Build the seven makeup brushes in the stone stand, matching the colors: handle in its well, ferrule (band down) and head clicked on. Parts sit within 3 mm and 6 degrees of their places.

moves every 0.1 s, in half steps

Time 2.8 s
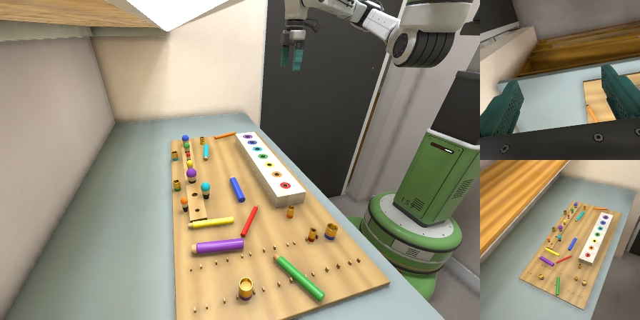C531 R549531486500600500529500404094e629484517

hold
R492504484497496500500
R482510458493488502500
R469518429492482504500
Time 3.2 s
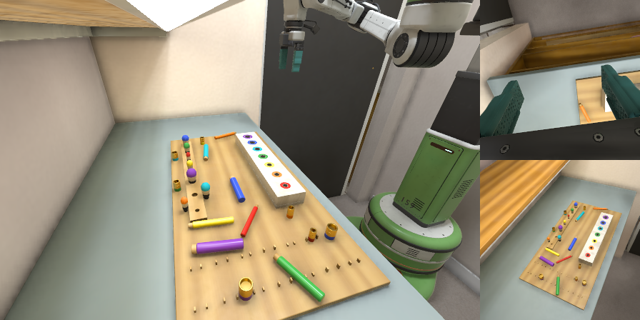C531 R547532480499600497534497406094e626485517

R461524408491480505460
R455528395489478507460e425518494
R455528393488478506460
R454526394489480507460
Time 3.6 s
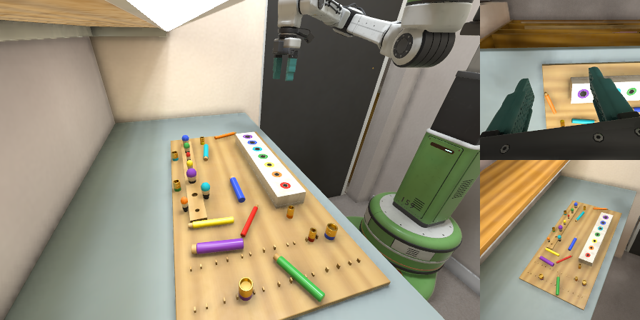C531 R538538458496599489549492413063e611489516

R454528394489480507460
R455530393489480507468e416524477
R457528394489480507500
R459530394491482508500
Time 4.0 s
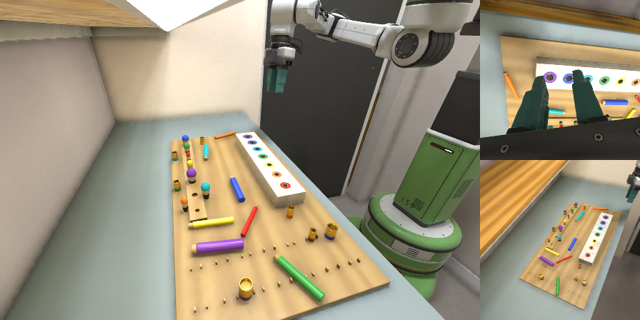C531 R528544436494598481561489422027e592494511

R462530393490482510500
R466532391490482510500
R468532393491482511500e426532454
R471534392493482509500e426528446
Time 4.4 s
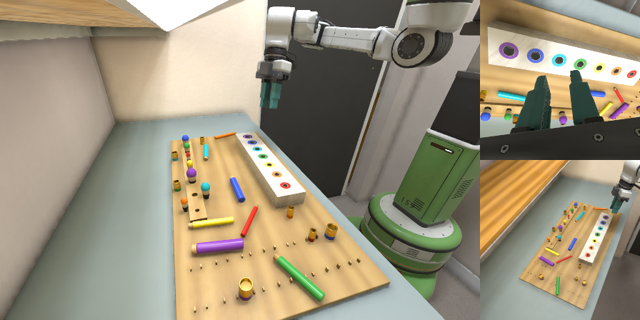C531 R521551413490596474572489431026e575502502

R474536392493482509500e431528445
R475538390490482510500e433534439
R478536390491484511500
R479536391493484509500
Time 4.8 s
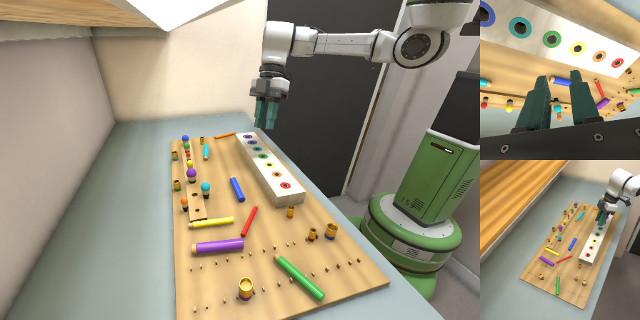C531 R517559389488594467581490442026e561508489

R482538391493484509500
R484540392491484511500e452536429
R484540392493484512500
R484540392493484512500
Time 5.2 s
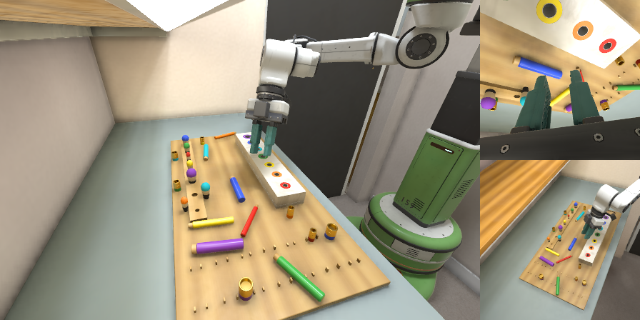C531 R513568366486591461588493452026e550516473

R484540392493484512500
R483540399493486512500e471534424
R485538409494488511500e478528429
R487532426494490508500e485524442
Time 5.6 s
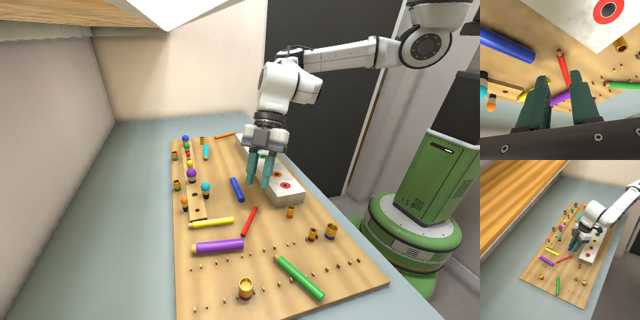C531 R510576345484588456592498462026e543523456

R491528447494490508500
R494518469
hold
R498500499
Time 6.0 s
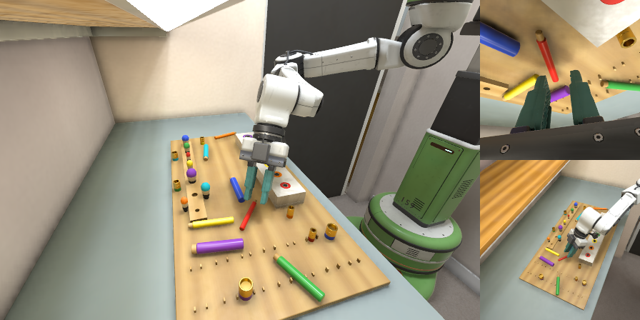C531 R509580340483587453594500465026e542527450

hold
hold
hold
hold
R484508500
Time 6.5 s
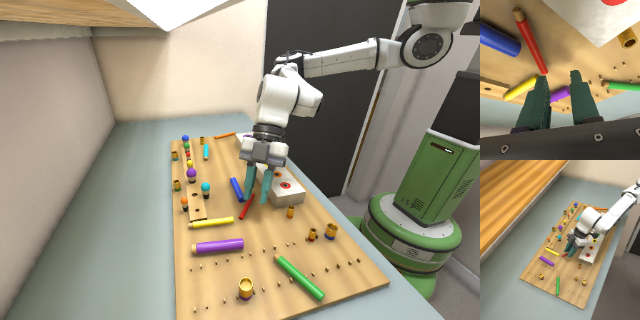C531 R509580340483587453594500465026e542527450

R472518500
R470520499
R476516501
R486508502
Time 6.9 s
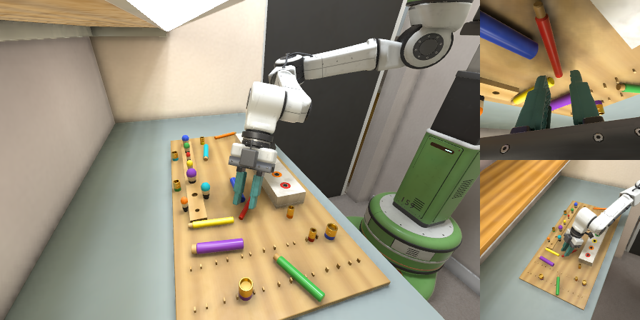C531 R503584340483587453594499465026e542528448

hold
R501500498
hold
hold
hold
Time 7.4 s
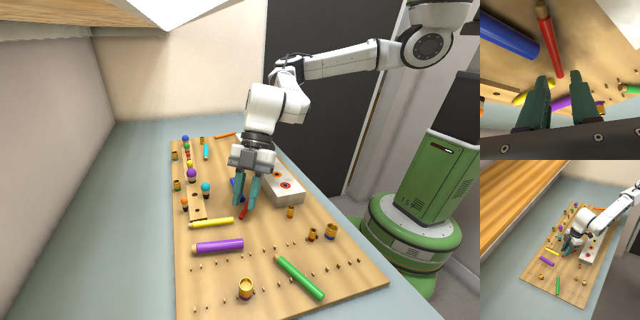C531 R503584340483587453594500465026e542529448

R500512500
R500524500
R500524500
R500514500
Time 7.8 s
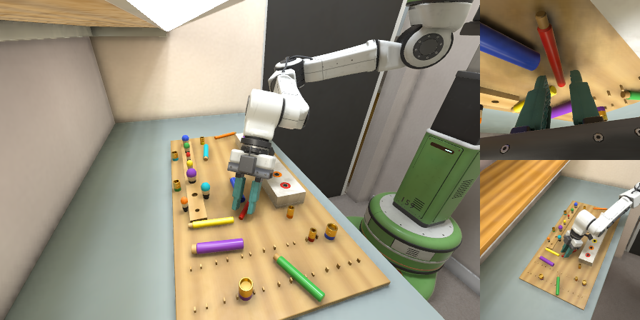C531 R503588340483587453594500465026e543531448

hold
hold
R500500500502502501474
hold
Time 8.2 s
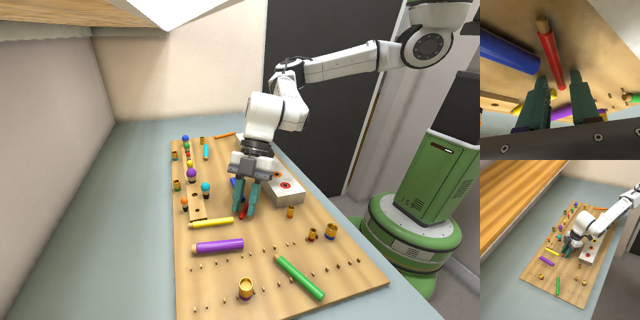C531 R503589340482587453594500465026e543532447

R500498500500500500500
hold
hold
hold
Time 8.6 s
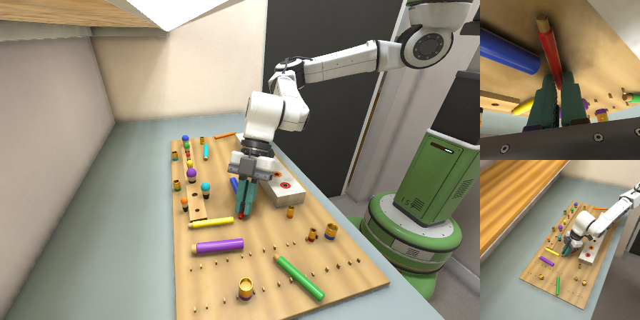C531 R503588340483587453594500465010e543531447

hold
hold
R508494503500508500500
R512488507500516500500e501498508
R512484507500518500500
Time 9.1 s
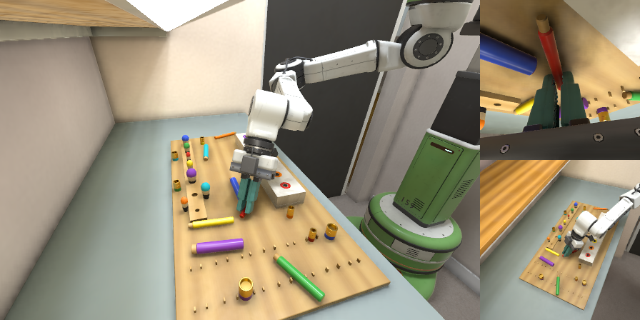C531 R504587340480587454591500459010e543532448

R508484506500516500500
R505490504
hold
hold
hold
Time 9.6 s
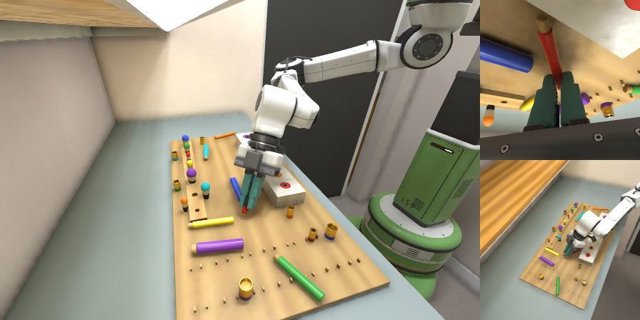C531 R505585341477587456588500453010e543531449

R500506500
R502514501
R502516501
R500512500500500500510
